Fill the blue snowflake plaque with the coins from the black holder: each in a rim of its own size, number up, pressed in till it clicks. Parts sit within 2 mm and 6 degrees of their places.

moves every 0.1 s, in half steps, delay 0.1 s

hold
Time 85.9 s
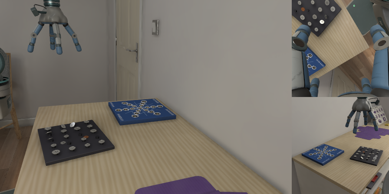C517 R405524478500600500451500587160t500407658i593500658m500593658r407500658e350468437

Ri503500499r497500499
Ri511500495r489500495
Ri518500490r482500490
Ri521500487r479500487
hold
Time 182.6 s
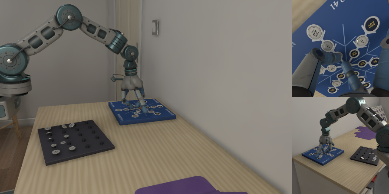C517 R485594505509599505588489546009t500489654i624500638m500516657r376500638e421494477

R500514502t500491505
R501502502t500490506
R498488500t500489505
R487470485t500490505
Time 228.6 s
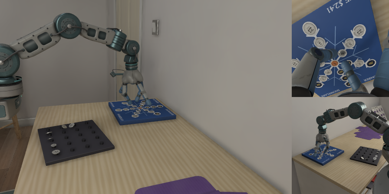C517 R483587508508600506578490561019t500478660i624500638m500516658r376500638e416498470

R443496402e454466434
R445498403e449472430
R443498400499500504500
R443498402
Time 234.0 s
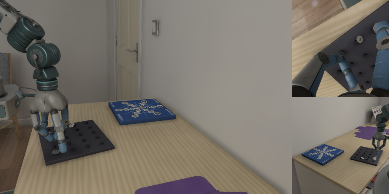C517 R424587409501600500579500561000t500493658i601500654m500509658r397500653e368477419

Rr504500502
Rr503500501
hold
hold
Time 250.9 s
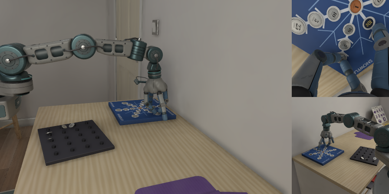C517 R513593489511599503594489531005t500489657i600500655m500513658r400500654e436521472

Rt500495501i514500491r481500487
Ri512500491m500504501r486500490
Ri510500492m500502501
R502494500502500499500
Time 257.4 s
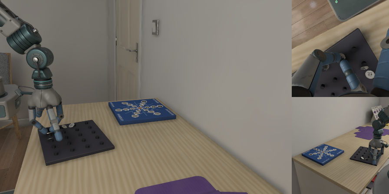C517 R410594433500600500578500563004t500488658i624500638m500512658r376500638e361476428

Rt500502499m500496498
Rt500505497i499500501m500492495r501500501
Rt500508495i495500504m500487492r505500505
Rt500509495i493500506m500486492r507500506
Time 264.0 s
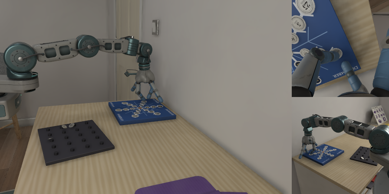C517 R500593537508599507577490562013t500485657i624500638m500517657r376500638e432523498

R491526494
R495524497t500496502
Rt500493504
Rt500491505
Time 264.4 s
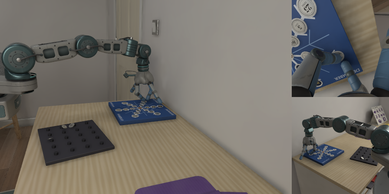C517 R499594536509599507577489562007t500490654i624500638m500516657r376500638e431523496

Rt500490506
R500514500t500489506
R500500500t500488507
R495484495t500487506
R484468482498498501500t500488506
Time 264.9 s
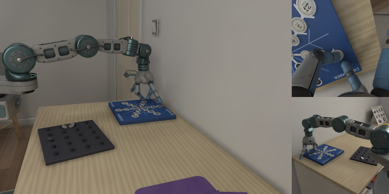C517 R499592536508599507577490563014t500482659i624500638m500516657r376500638e431522496

R474460463498496501500t500494502
R457472437500496502500t500504498e469452429
R443488419500496502500t500507496
R435496409500496502500
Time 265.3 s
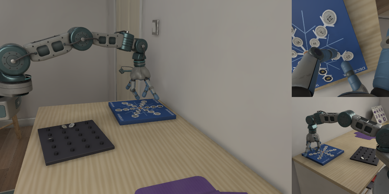C517 R492587526508600506576490564018t500479660i624500638m500516657r376500638e427514488

R434498413499496504500
R436500413499496504500
R439498412499496504500t500501500
R437498411497496503500e444466433
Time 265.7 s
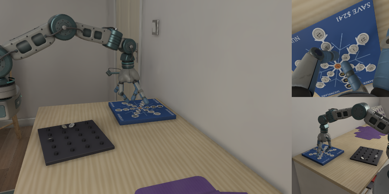C517 R479587507507600505574491567014t500483657i624500638m500516657r376500638e416503471

R437500411497496503500
R437500411499496504500
R439500412499496504500
R439498412497496503500
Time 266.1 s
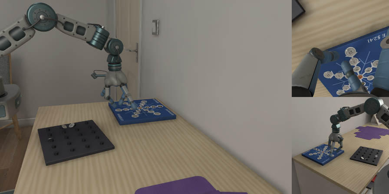C517 R465586488506600505572493569013t500484658i624500638m500516657r376500638e403496457

R439498412497496503500
R438500413497496503500
R436500413497496503500e443476454
R437500411499496504500e444478452
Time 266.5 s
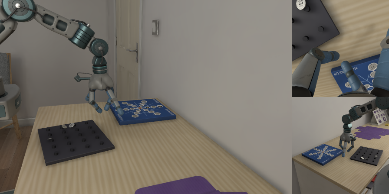C517 R450586467504600503570495572013t500484658i624500638m500516657r376500638e388487443

R437498411499496504500e443482456
R441498412497496503500
R438500413
R438502413497498503500
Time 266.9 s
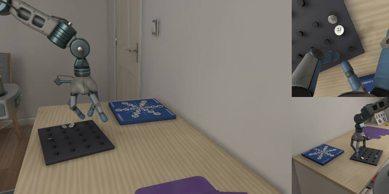C517 R437586448503600502568497574013t500484658i624500638m500516657r376500638e376482434

R439498412497496503500
R437498411
R442500416500496502500
R449500430497496503500
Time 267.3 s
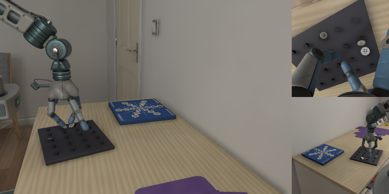C517 R424586430501600501566498575013t500484658i624500638m500516657r376500638e365478427

R461500446e469498484
R474500463
R485498478500500502500
R494498490
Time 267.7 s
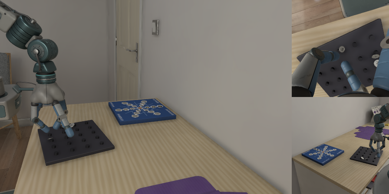C517 R417586421500600500565500576013t500484658i624500638m500516657r376500638e360477424

hold
hold
hold
R500500500500510500500
R500500500500518500500
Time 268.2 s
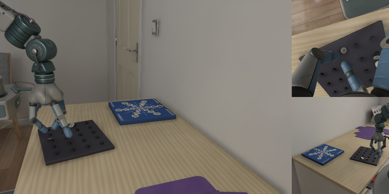C517 R417586421500600500565500576013t500484658i624500638m500516657r376500638e360477424

R500502500500518500500
R500502500500512500500
hold
hold
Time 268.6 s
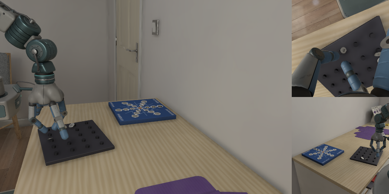C517 R417586420500600500573500568013t500484658i624500638m500516657r376500638e360477424

R494512509500502500500
R490524516
R491530512499502498500
R497526503
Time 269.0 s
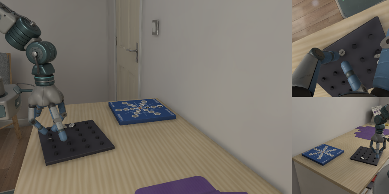C517 R416589422500600500574500567013t500484658i624500638m500516657r376500638e360478425

R498522500500500500500
R500516500
R501510502
R500506500
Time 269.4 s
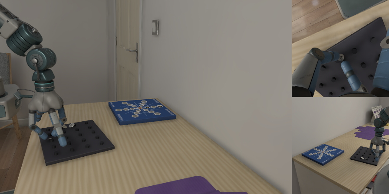C517 R415594423500600499574500567013t500484658i624500638m500516657r376500638e362479425

R500502500
hold
hold
Rt500505500m500496500
hold
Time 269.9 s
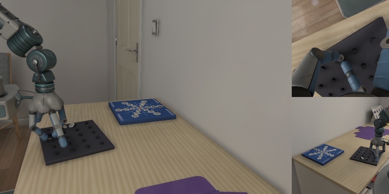C517 R416594423500600499574500567013t500484658i624500638m500516657r376500638e363479425

Rt500505500m500496500
Rt500505500m500496500
Rt500505500m500496500
Rt500505500m500496500
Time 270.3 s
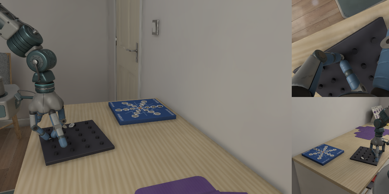C517 R416594423500600499574500567002t500491658i624500638m500511657r376500638e363479425

Rt500501499m500495500
Rt500503498m500497498
Rt500506496i498500502m500493495r502500502
Rt500509495i493500506m500489493r506500506
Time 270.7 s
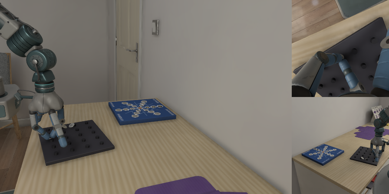C517 R415594423500600499574500567000t500491658i624500638m500509658r376500638e363479425

Rt500509495r507500506
Rt500508496i493500506m500490495r508500506
Rt500505498i493500505m500494497r507500506
Ri493500505m500495497r507500505
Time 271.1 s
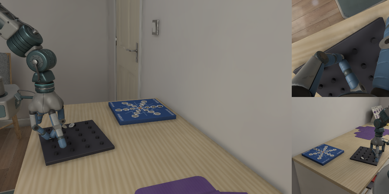C517 R415594423500600499574500567000t500492658i618500644m500509657r383500644e363479425

Rt500504498i496500503r506500504
Rt500505497i496500503r502500501
Rt500504498i497500502r501500501
Ri499500501r502500501
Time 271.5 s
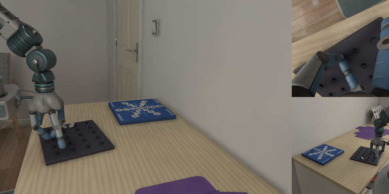C517 R415594423500600499574500567000t500492658i612500648m500510657r390500649e363479425

Rt500504498r502500501
Rr499500499
Ri503500497r501500500
Ri505500497
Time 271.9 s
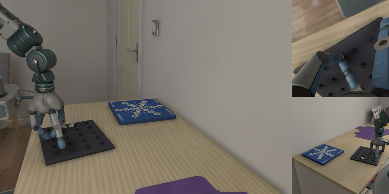C517 R415594423500600499574500567000t500492658i611500649m500510657r391500650e363479425

R500494500
R500478500i498500501
R508468510i499500501r499500500
R525464524
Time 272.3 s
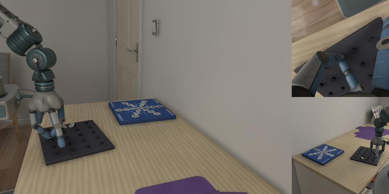C517 R415592423500600499574500567000t500492658i615500646m500510657r392500650e362479425

R547472546i499500501
R565486565i501500499e542516524
R574496577
R576500580t500505497m500493496r501500501
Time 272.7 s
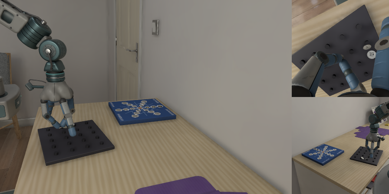C517 R426586434500600499574500567000t500492658i613500647m500510657r391500650e369480430

R580500579t500506497i497500502m500492496r502500501
R580502579t500507496i493500505m500490495r503500502
R578500580t500508496m500489494
R576500580t500508495i494500504m500488493r504500502
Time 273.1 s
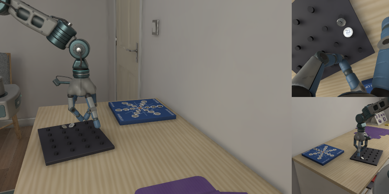C517 R441586448500600499574501567000t500493657i611500648m500510657r393500651e381484435

R578500580e564534542
R578502580t500507496m500489494e562542543
R578502580m500490495r504500502
R578500578i498500501m500489494r505500502
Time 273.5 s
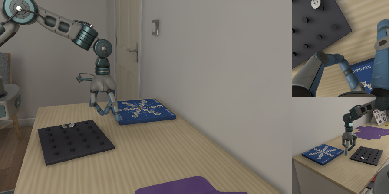C517 R460586467499600499574501567000t500493657i606500652m500510657r397500653e399494447

R578500580t500508496m500488493
R578500580501500496500r504500502
R578500580i498500501
R578502578i498500501
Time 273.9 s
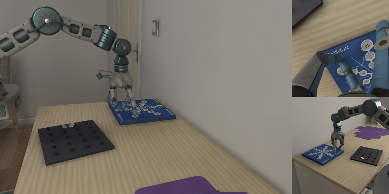C517 R474586482500600500574500567000t500493657i604500653m500510657r401500655e411500456

R578502578e566554569
R578502580e565562575
R571502574500500498500i498500501
R561504562
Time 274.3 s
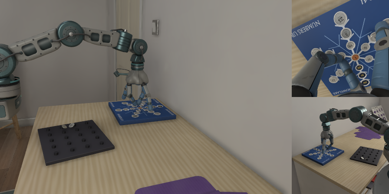C517 R493587501500600500574500567000t500493657i602500654m500510657r402500656e429514475

R547506546
R532506530
R519502517
Rt500507496i498500501m500490494
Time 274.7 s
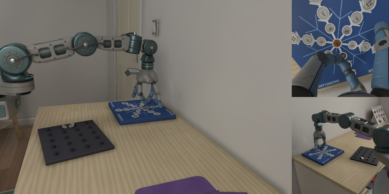C517 R501588510500600500574500567000t500493657i601500654m500510657r402500656e434520484

R501500502t500505498i499500500m500493497r499500499
Rt500504498i502500499m500495497r495500497
R500500500i505500497r493500496
R500506498i506500496r492500496
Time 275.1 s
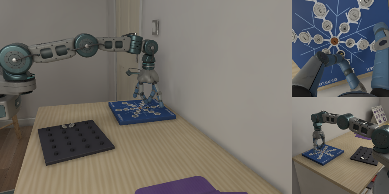C517 R502588511501600500574499567000t500493657i601500654m500510657r400500655e434521485

R500516498i505500497r494500497
R500522500
R500518500i503500498r497500498
R500512500
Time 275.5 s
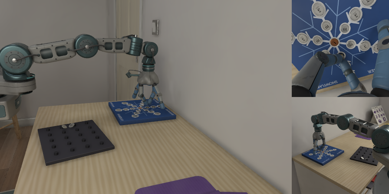C517 R502591511501600500574500567000t500493657i606500651m500510657r394500651e434522485

R500510500
R500508502
R500506502
R500504500m500494498
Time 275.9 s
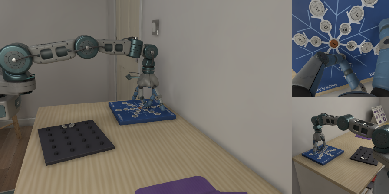C517 R502593511501600500574499567000t500494657i608500650m500510657r392500650e434522485

Ri500500501m500495498r501500501
hold
Rt500503498i499500501m500494497
Rt500504498m500493497r502500501
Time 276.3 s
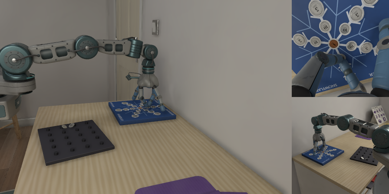C517 R502593511501600500574499567000t500494657i609500650m500509657r392500650e434523485

Rt500503498i501500499m500494497r501500500
Rt500498500i508500494m500499499r493500495
Rt500492500i513500490m500505500r485500489
Rt500491501i514500489m500507501r484500488
Rm500507501r488500491
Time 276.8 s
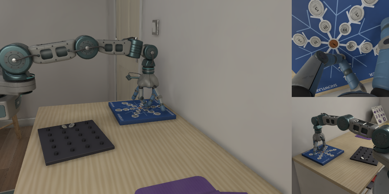C517 R502593511501600500574499567000t500491657i614500646m500509656r388500647e434523485

Ri506500495m500507502r495500496
Rm500503501r497500498
hold
R500496500502500499500
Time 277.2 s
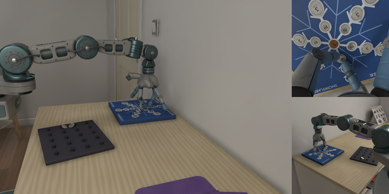C517 R502593510501600500574499567013t500484658i624500638m500516658r376500638e434523485

R501492502505500497500
R507490506508500494500
R513492513509500490500
R513498513509500490500
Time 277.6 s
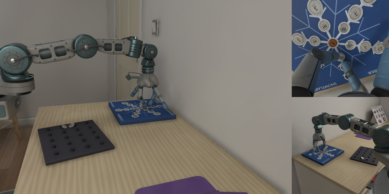C517 R503592512504600504574494567013t500484658i624500638m500516658r376500638e434521482

R509508506
R500518500e499510494
R493524496e495512488
R493526496
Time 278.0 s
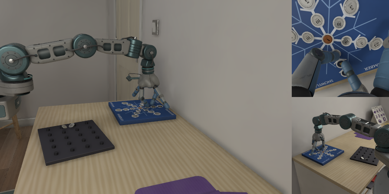C517 R505593513508599506574490566012t500485657i624500638m500516658r376500638e433521481

R496524499t500495502
Rt500493504
Rt500492504
Rt500491505
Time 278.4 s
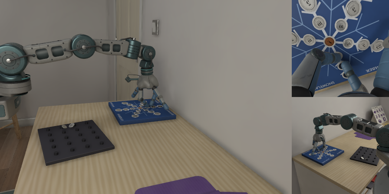C517 R504594512509599507574489566008t500489655i624500638m500516658r376500638e433522480

R498512501t500490505
R498498501t500489506
R491482496500494502500t500488506
R479464485500486502500
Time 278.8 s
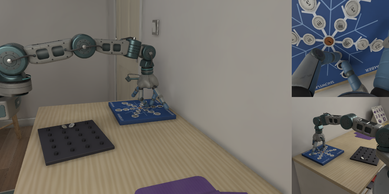C517 R503592512508600506573490568016t500481659i624500638m500516658r376500638e432520480

R463460467500480502500t500498501
R438474448498480501500t500505498
R423490436498480501500t500506497e437456430
R415496433497478503500e436460433
